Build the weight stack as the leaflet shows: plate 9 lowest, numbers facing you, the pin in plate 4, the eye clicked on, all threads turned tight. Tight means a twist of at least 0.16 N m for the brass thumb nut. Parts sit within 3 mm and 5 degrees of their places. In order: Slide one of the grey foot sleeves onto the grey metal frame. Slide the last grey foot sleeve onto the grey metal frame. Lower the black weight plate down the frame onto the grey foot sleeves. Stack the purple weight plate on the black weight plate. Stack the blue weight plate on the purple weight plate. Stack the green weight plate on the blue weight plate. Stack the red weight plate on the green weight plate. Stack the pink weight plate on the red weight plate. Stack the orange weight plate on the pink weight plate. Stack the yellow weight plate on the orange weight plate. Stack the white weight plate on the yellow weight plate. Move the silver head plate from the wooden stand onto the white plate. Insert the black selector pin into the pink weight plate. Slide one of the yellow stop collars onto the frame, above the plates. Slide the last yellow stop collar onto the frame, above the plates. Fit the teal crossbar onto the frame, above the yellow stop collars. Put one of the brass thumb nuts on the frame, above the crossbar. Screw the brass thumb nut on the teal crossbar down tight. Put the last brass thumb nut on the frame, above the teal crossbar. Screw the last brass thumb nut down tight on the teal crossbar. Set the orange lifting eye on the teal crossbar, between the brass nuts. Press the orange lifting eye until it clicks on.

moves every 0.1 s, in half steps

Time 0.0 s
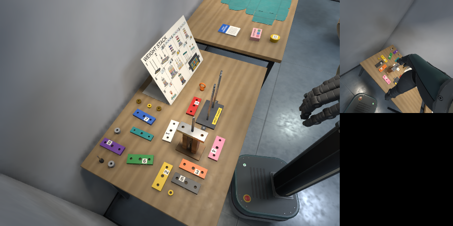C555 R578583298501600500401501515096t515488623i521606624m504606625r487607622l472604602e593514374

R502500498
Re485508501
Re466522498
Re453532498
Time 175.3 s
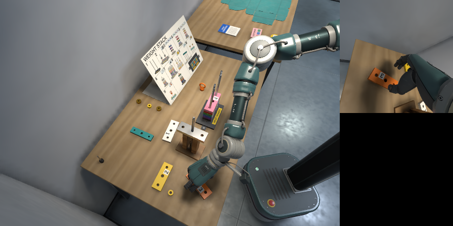C555 R522701303494600508417499445060t515510625i524584625m507584625r490540566l478539559e571610380

hold
hold
R502498498
hold
Rt500491500i497490500m498491500
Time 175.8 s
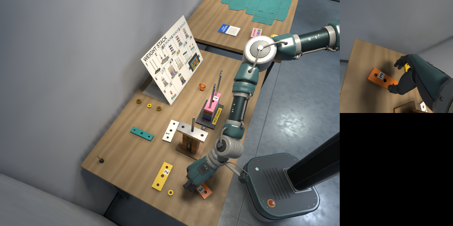C555 R522701304494600508417499445060t515509625i524584625m506584625r490540566l478539559e571610381

hold
Ri498491500m498491500
Rm500495500
Ri500498500m500497500
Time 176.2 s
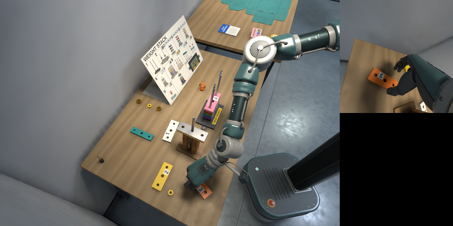C555 R522701304494600508416499445057t515501625i521573626m504573625r490540566l478539559e571610380

hold
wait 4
R503516497500498500500
R505534495498496502500
R508550493498496502500e509532479
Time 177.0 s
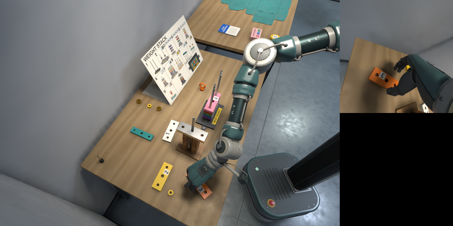C555 R522705303494600507417499444057t515501625i521573626m504573625r490540566l478539559e572613380

R505556495500496500500
R505546495
R502528498
R502512498
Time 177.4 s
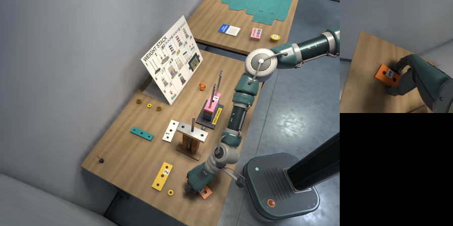C555 R522714302494600507418499442057t515501625i521573626m504573625r490540566l478539559e574619376

hold
hold
hold
Rt500504500i503495500m502495500
hold
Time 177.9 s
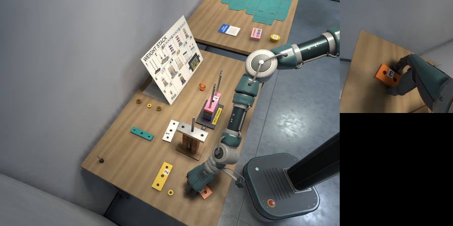C555 R522715302494600507418499442052t515503625i523570626m505570625r490540566l478539559e574619375

Rt500504500i502495500m502495500
Rt500505500i500494500m501495500
Rt500505500i500494500m500495500
Rt500506500i500494500m500495500
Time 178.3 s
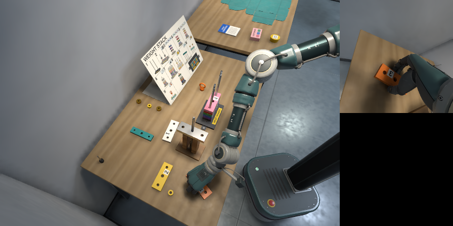C555 R522715302494600507418499442042t515507625i524564626m506564626r490540566l478539559e574619375

Rt500501500i500494500m500494500
Rt500507500i499496499m500497499
Rt501521498i498491496m499493496r500500498l501500498
Rt502533495i498487495m499488494r500500497
Rt503536493i498485494m499487493r500500497l501500497
